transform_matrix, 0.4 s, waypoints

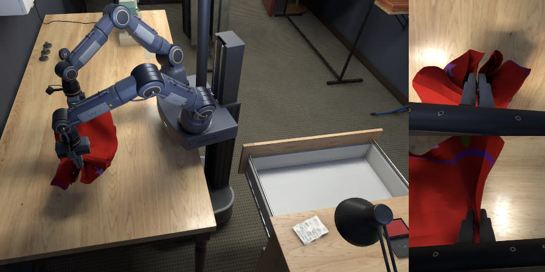R 546 -15 1029, 1 11 -99, -12 -99 -11, 7. L 582 265 1032, 0 1 -100, 99 -13 0, 3. Base. Camera 473 1145 1980, -30 -64 -71, -92 39 4
right matrix: 0.993 -0.121 0.012 0.546 -0.122 -0.987 0.109 -0.015 -0.002 -0.110 -0.994 1.029; gripper: 0.007
left matrix: 0.125 0.992 -0.001 0.582 0.992 -0.125 0.005 0.265 0.005 -0.002 -1.000 1.032; gripper: 0.003
base: 0.000 0.000 0.000

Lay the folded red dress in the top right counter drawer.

right matrix: 1.000 0.001 0.000 0.540 0.001 -0.994 0.114 -0.140 0.000 -0.114 -0.994 1.047; gripper: 0.005
left matrix: 0.002 1.000 0.000 0.543 1.000 -0.002 0.005 0.147 0.005 0.000 -1.000 1.051; gripper: 0.002
